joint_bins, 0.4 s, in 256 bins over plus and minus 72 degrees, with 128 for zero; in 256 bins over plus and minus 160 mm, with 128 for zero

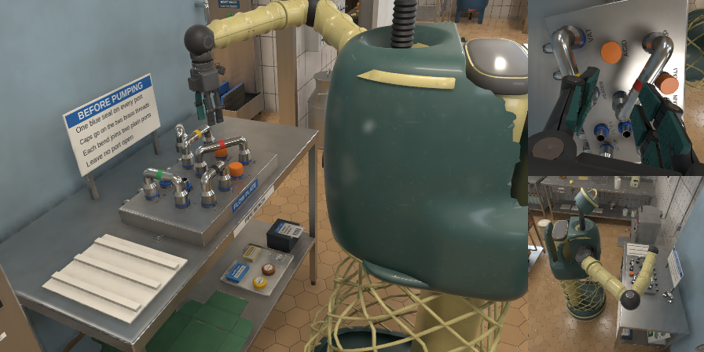R joints 111 60 77 123 102 89 10, 599 -245 212, -1 0 -100, -79 61 1, 50. Torso joints 629. Base. Camera 51 925 750, 27 -81 -51, -96 -28 -6

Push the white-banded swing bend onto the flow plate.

126 129 127 109 126 130 73 114 128 128 128 128
